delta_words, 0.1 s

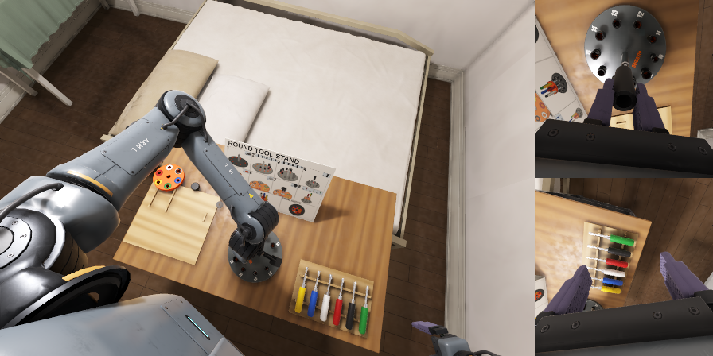R 402 695 -191, 0 100 0, 12 0 -99, 94. L -50 794 59, 0 100 0, -66 0 -75, 29. Base. Camera 1013, 0 93 36, 100 0 0

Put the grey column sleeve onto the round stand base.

R left 1 away 1 tipaway 0 L right 1 down 10 near 3 cw 1 close 29
